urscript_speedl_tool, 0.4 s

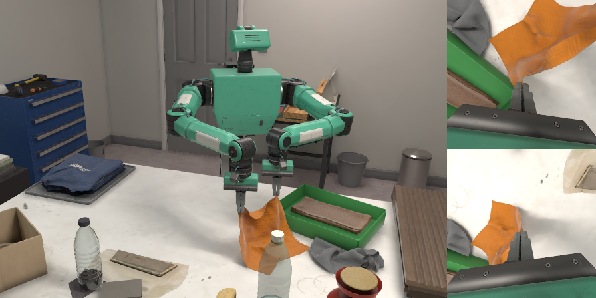R 69 682 1247, 1 100 -6, -100 1 9, 2. L 208 691 1392, 2 100 0, -99 2 11, 2. Base. Camera 1687, 1 35 94, 100 -2 0

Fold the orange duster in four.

speedl(in_tool([-0.029, 0.041, -0.122, -0.03, -0.04, 0.42]), a=5) # right
rq_move(255) # right
speedl(in_tool([-0.067, 0.036, -0.136, -0.01, 0.02, 0.39]), a=5) # left
rq_move(243) # left
set_base([0.000, 0.000, 0.000])
